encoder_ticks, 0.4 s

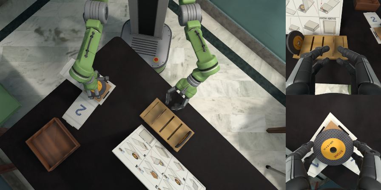R joints -4 17 63 28 52 -137 39, 605 -164 913, 1 0 -100, 96 28 1, 100, tips 19 -58 147, 18 58 148, -18 57 147, -18 -58 147. L joints 19 -12 79 48 66 -102 75, 634 235 985, 59 -40 -71, -56 -83 0, 19, tips 19 17 147, 18 -18 147, -18 -18 146, -18 17 146. Torso joints 678. Base. Camera 810 119 1951, -19 -3 -98, -18 98 1
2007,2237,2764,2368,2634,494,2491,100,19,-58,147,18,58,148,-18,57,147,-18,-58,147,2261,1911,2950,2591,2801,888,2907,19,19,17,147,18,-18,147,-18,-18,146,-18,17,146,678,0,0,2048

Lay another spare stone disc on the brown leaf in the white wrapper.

2008,2231,2712,2389,2595,549,2452,85,19,-50,148,18,42,149,-18,41,149,-18,-41,148,2226,1963,2881,2561,2749,963,2872,19,19,17,147,18,-18,147,-18,-18,146,-18,17,146,678,0,0,2048
